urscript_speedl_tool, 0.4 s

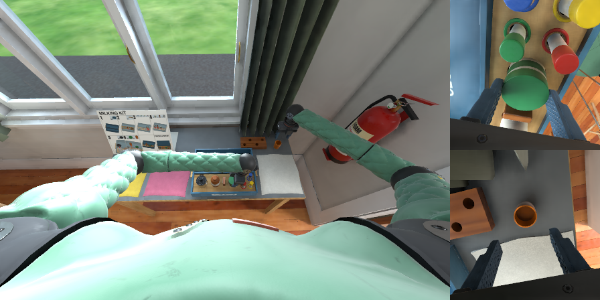R 364 769 586, -1 100 0, 100 1 2, 63. L 48 806 311, -22 97 0, 1 0 -100, 57. Base. Head 0 57. Camera 901, 0 85 53, 100 0 0

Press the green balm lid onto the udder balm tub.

speedl(in_tool([0.000, 0.000, 0.000, 0.00, 0.00, 0.00]), a=5) # right
rq_move(109) # right
speedl(in_tool([0.008, 0.001, 0.019, 0.00, 0.00, 0.00]), a=5) # left
rq_move(146) # left
set_base([0.000, 0.000, 0.000])
set_head([0.00, 0.00])
